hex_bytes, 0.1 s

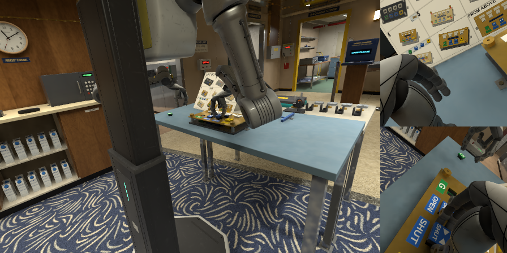R 131 277 948, 0 100 0, -67 0 75, 27, tips 15 29 134, 26 72 135, 7 72 135, -12 47 60. L -78 247 1172, 1 100 -1, -67 0 -75, 44, tips 14 -21 134, 26 -81 136, 7 -81 136, -11 -44 71. Base. Camera 1196, -3 33 94, 100 9 0

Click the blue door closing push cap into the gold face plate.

800800800800800800E318008008008008008008008008008008008006D77988068098025DF92C800800800800800800800800800800800800800800800
